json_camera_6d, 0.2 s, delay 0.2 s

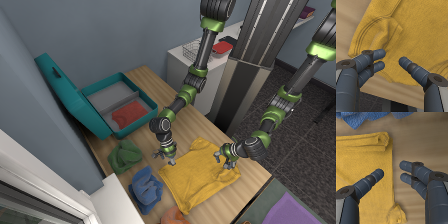R -4 247 909, -4 64 77, -58 -64 50, 26, tips 0 -22 146, 12 21 147, -12 21 147. L 281 261 895, -5 65 76, -85 -43 31, 22, tips 0 20 146, 12 -19 146, -12 -19 147. Base. Camera 942, 3 -64 -77
{"right": {"position": [-0.004, 0.247, 0.909], "rotation": [-0.811, 0.426, -0.402, -0.584, -0.639, 0.501], "gripper": 0.026, "thumb": [0.000, -0.022, 0.146], "index": [0.012, 0.021, 0.147], "middle": [-0.012, 0.021, 0.147]}, "left": {"position": [0.281, 0.261, 0.895], "rotation": [-0.522, 0.634, -0.570, -0.851, -0.426, 0.306], "gripper": 0.022, "thumb": [0.000, 0.020, 0.146], "index": [0.012, -0.019, 0.146], "middle": [-0.012, -0.019, 0.147]}, "base": [0.000, 0.000, 0.000]}

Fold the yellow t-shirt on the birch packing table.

{"right": {"position": [-0.002, 0.247, 0.913], "rotation": [-0.833, 0.408, -0.375, -0.553, -0.653, 0.518], "gripper": 0.026, "thumb": [0.000, -0.022, 0.146], "index": [0.012, 0.021, 0.146], "middle": [-0.012, 0.021, 0.147]}, "left": {"position": [0.288, 0.256, 0.904], "rotation": [-0.550, 0.632, -0.546, -0.835, -0.445, 0.325], "gripper": 0.022, "thumb": [0.000, 0.020, 0.146], "index": [0.012, -0.019, 0.146], "middle": [-0.012, -0.019, 0.147]}, "base": [0.000, 0.000, 0.000]}
